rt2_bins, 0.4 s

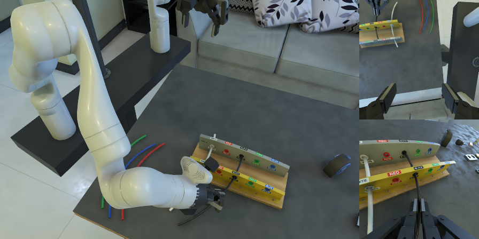R 700 -304 63, 37 58 -73, 93 -29 23, 5. L 464 -12 348, -3 -8 -100, -100 -2 4, 85. Camera 786 -621 741, -36 55 -76, 84 54 -1

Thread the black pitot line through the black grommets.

0 130 133 128 128 128 136 255 128 128 128 128 128 128 0
